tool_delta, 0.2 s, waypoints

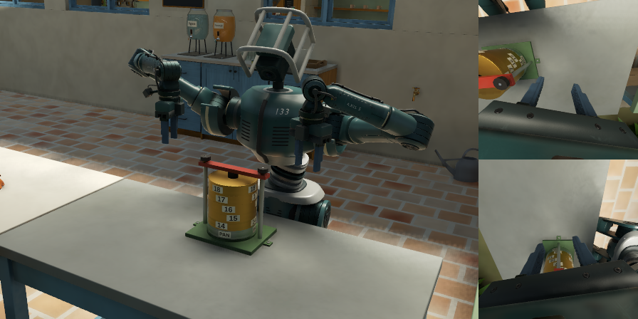R -208 448 1527, -1 100 0, 29 1 96, 55. L 200 449 1302, -1 100 1, 67 1 -74, 55. Base. Camera 727, 1 32 95, 100 -3 0

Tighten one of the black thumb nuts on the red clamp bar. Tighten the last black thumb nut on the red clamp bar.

R505500500500501500500 L502505500499500500500 B500500500
